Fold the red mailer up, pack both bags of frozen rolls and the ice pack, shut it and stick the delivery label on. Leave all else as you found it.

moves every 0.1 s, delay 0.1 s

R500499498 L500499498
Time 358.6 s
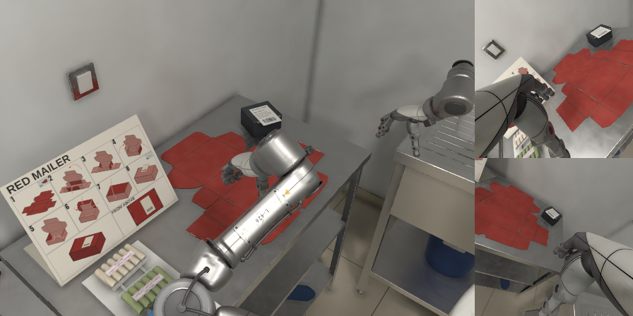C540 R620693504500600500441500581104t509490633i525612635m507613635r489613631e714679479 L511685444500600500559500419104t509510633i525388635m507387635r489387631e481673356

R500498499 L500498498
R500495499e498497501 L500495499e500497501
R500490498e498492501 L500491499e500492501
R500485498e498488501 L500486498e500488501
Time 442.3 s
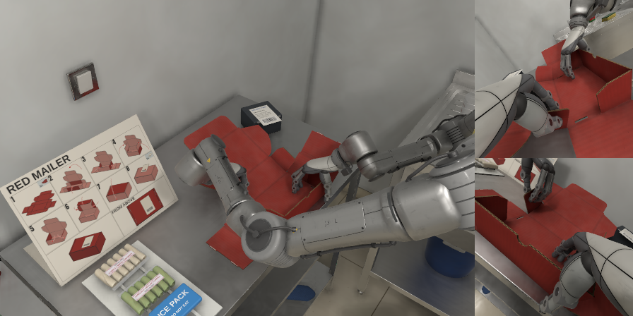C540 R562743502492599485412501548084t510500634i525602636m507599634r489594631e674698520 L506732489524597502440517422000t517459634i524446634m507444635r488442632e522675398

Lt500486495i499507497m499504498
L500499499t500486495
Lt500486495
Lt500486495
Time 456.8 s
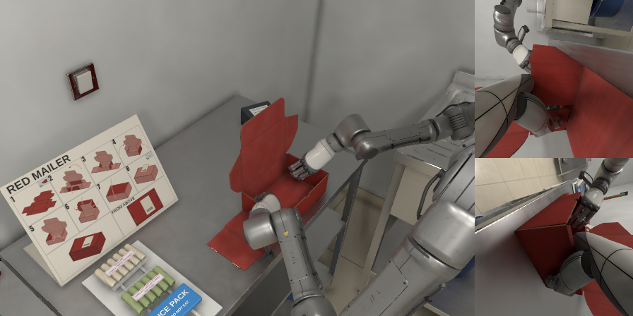C540 R554738523452575545436505423005t517539633i525561635m507561634r489561631e678691528 L517739479456565562427514433000t517460634i525446634m507443635r489443631e549699352

R501504498507500512500t495513496 Lt497488496
R501506498504500506500t495513496i500496499r500499500 Lt497488496
R501508498t495512496i500497499m499496498r500499500 Lt497488496
R501511499t495512496i500498499 Lt497488496
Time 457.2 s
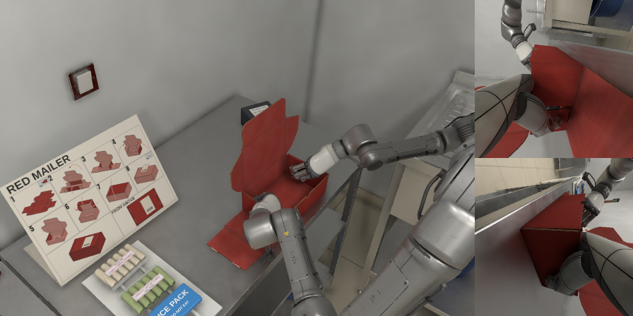C540 R554739523443566550436503423005t517539634i525560635m507560634r489561631e683696520 L517739479456565562427514433000t517460634i525446634m507443635r489443631e549699352

R501513499t501513496i499495498m499498499 Lt497488496
R501515499t501513496 Lt497488496
R501515500t501513496 Lt497488496
Rt501513496 Lt497488496
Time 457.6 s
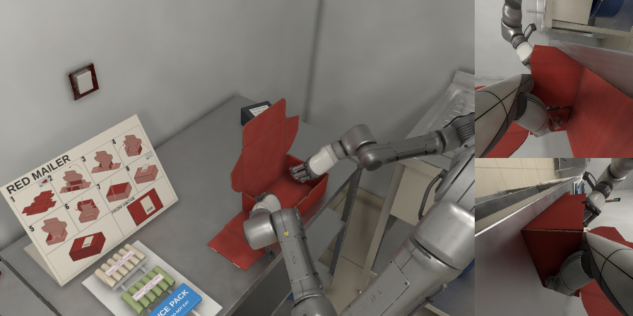C540 R554740523444567549436503424005t516537634i525559634m506559634r489561631e682696521 L517739479456565562427514433000t517460634i525446634m507443635r489443631e549698352

Rt501513496 Lt497488496
Rt501513496 Lt497488496
Rt501513496 Lt497488496
Rt501513496 Lt497488496
Rt501513496 Lt497488496
R501511501501499502500t502517494i499495498m500498499r500499500 Lt497488496
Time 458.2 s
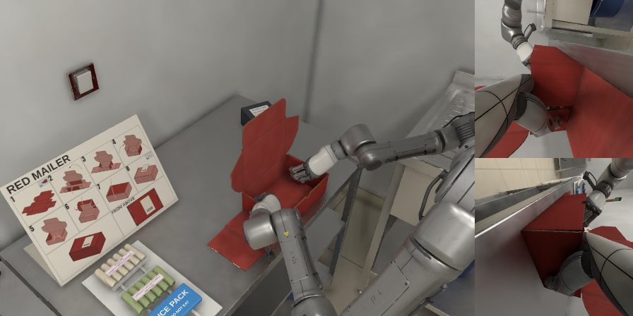C540 R554740522445568549436503424006t516537634i524559634m506559634r489561631e682696521 L517739479456565562427514433000t517460634i525446634m507443635r489443631e549699352

R500506502496499499500t502518494 Lt497488496
R500504503492499496500t502518494 Lt498494499i499503499r500503499
R499504503491499493500t502517494i499494498r500499500 L500501500500499500500t500501500i500501500m500500501r500500501
R499505502493499493500t501516494m500497499 L500500500500499499500i500499500m500499500r500499500
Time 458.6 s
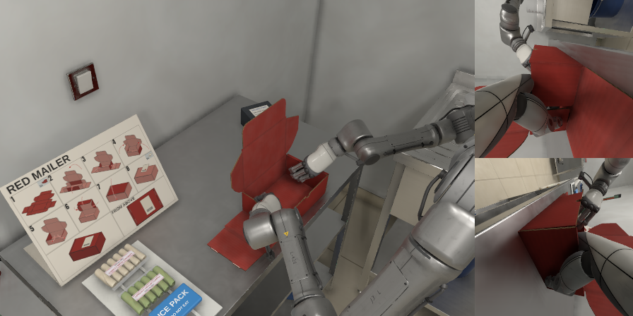C540 R554741523450575542436501423005t517539634i524559634m506560634r489560631e680692526 L517739479456566561427514433000t517460634i525445635m507443635r489443631e549699352

Rt501516495r500498499 L501500500500499499500
R501504500499500499500t501515495m500496499 L501499499500499499500t500498500i500501500m500500499r500501499
Rt501515495 L501498499500498498500t500499500i500501500r500501500
Rt501515495 L501497499t500502499i500497499m500497500r500497500e505503502
